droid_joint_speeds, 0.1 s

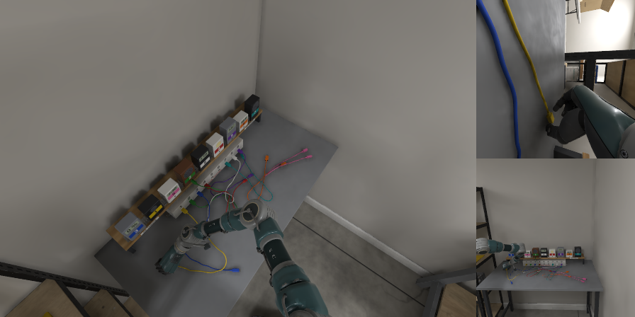R joints 46 62 -85 70 -9 28 11, 568 -328 16, 71 -1 -71, 2 100 1, 16, tips 15 25 124, 15 69 126, 7 43 74, -10 41 66, -22 39 60. Torso joints 813. Base. Camera 225 -186 1119, 7 -55 -83, -99 -13 0

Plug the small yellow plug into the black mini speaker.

[-0.03, -0.03, 0.01, -0.02, 0.01, 0.00, -0.02, 0.86, -0.007, 0.021, 0.000, 0.006, -0.025, -0.002, 0.000, 0.000, 0.000, 0.000, 0.000, 0.000, 0.000, 0.000, 0.000, 0.000, 0.000, 0.000, 0.00]
